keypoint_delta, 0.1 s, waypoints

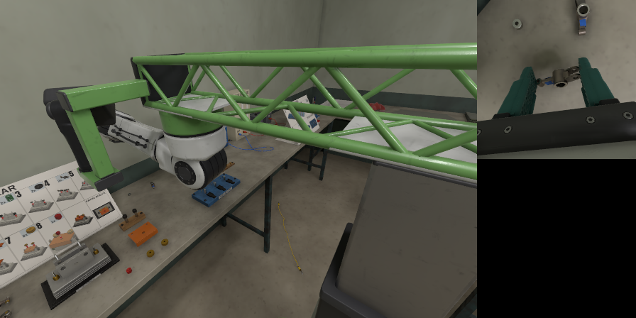R -360 606 1026, -15 84 52, 96 1 26, 56. Base. Camera 1504, -2 48 88, 100 5 0

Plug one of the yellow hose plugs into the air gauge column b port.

R501489521517520458495520462 B500500500
